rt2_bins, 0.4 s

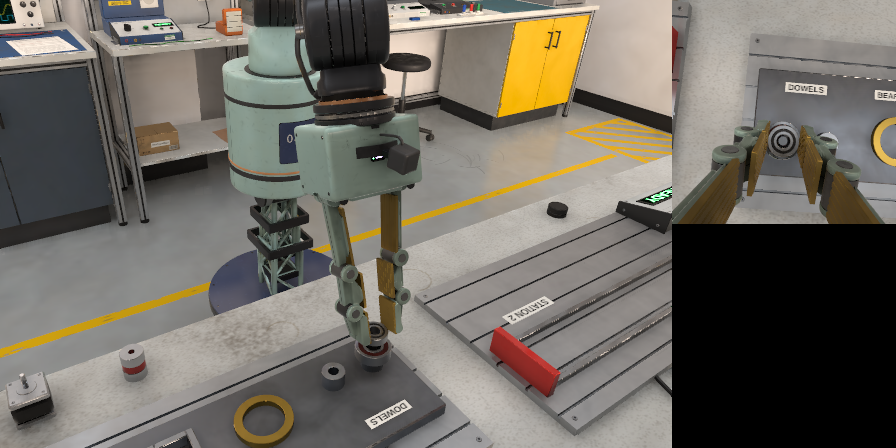R 938 -350 959, 29 -2 -96, -5 -100 0, 33. Camera 1328 -677 1389, -71 48 -51, 54 84 3

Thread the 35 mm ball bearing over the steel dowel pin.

0 128 128 118 128 128 128 255
